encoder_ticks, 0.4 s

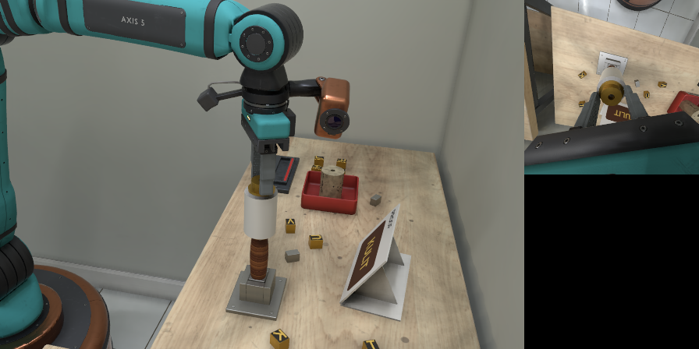R joints 30 6 86 0 87 -36, 635 -334 240, 0 0 -100, -10 100 0, 43. Camera 510 -1026 614, 16 87 -46, 99 -16 3
2392,2121,3028,2047,3042,1642,43

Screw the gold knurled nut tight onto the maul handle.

2391,2120,3029,2046,3041,957,43
